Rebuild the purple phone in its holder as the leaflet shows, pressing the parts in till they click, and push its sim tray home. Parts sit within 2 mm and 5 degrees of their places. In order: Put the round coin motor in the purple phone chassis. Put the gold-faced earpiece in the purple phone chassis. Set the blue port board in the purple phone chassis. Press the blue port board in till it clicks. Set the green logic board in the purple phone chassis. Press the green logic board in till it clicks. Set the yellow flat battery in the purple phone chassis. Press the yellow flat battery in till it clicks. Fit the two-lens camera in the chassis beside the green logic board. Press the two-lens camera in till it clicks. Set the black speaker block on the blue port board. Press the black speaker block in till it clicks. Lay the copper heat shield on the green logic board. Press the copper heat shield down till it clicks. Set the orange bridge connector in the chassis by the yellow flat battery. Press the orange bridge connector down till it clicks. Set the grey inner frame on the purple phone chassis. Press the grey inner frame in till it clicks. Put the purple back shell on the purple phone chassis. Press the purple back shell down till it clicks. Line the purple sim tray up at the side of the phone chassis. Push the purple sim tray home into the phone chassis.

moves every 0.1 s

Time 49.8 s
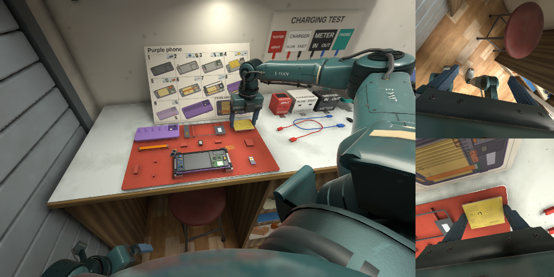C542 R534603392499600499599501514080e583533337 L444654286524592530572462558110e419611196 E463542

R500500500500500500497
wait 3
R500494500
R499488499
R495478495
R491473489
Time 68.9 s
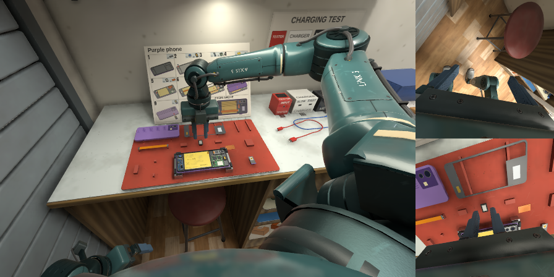C542 R492596365499600499599501512025e563525345 L444654286524592530572462558110e419611196 E463542

R500508501
R500512500
R500514500
R500512500
R500508500
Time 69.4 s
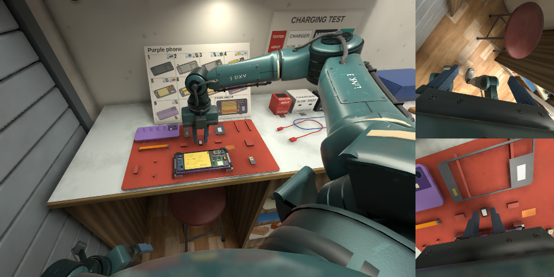C542 R492601366499600499599501512025e562527346 L444654286524592530572462558110e419611196 E463542

R500504500501500500500
hold
hold
R500500500500500500497
hold
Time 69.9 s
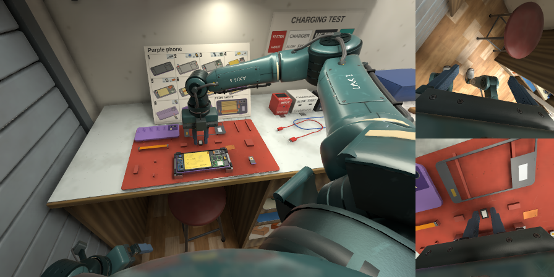C542 R492603366499600500599501512025e562528346 L444654286524592530572462558110e419611196 E463542

hold
R500500500500500500497
hold
R500500500500500500497
hold
